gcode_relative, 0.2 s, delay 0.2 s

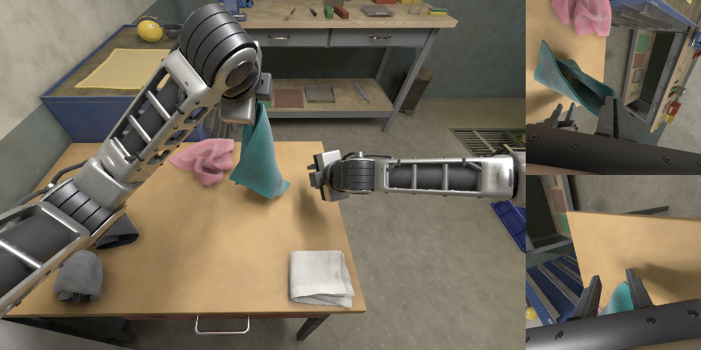R 536 -139 867, 64 19 -74, -71 -20 -67, 37. L 517 21 1104, 70 -11 -71, 70 -11 71, 3. Base. Head 0 49. Camera 118 0 1347, 66 0 -75, 0 -100 0

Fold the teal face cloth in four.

T2 G91 G1 X1.9 Y-0.4 Z5.9 A5.6 B-0.8 C-3.1 S5.0
